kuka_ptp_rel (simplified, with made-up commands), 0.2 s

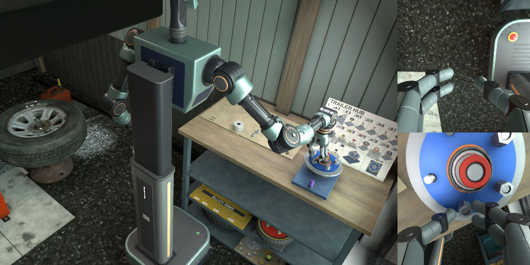R joints 6 52 81 47 -92 107, 419 -574 990, -5 -8 -100, -41 -91 9, 21, tips 0 -19 145, 12 18 146, -12 19 146. L joints -32 8 72 0 -41 89, 105 330 659, -2 12 -99, -8 -99 -12, 30, tips 0 24 145, 12 -23 147, -12 -23 147. Torso joints 886. Base. Camera -888 -794 2028, 64 45 -62, 61 -79 6

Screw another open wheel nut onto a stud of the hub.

R: PTP_REL {A1 -3.22, A2 2.28, A3 2.31, A4 2.58, A5 3.73, A6 -20.88}
R: GRIP(21.6)
R: SET_thumb({thumb_x 0.0, thumb_y -1.1, thumb_z -0.1})
R: SET_index({index_x 0.0, index_y 1.1, index_z 0.1})
L: GRIP(29.7)
